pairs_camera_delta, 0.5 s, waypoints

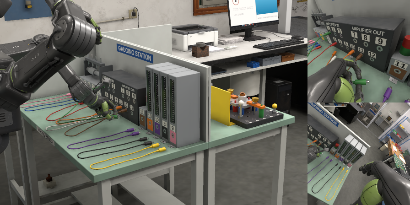R -241 -193 1475, 2 95 31, 85 -19 50, 96, tips 15 -12 123, 21 106 124, 4 106 125, -13 107 122, -28 104 102. L -167 69 1934, 52 81 28, -1 33 -94, 1, tips 16 -35 107, 25 -57 108, 7 -43 64, -10 -41 58, -21 -40 52. Base. Camera 710, -3 -95 -31

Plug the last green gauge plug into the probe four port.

R: position x=-1 y=-1 z=+1 rotation rx=-0.1 ry=+0.0 rz=-0.1 | L: position x=-106 y=-53 z=+36 rotation rx=-0.4 ry=-7.1 rz=-1.8 grip=-1 thumb thumb_x=+3 thumb_y=-14 thumb_z=-8 index index_x=-3 index_y=+11 index_z=-7 middle middle_x=+0 middle_y=-1 middle_z=-1 ring ring_x=+0 ring_y=-2 ring_z=-2 little little_x=+0 little_y=+0 little_z=+0 | base forward=+0 left=+0 turn_left=+0.0
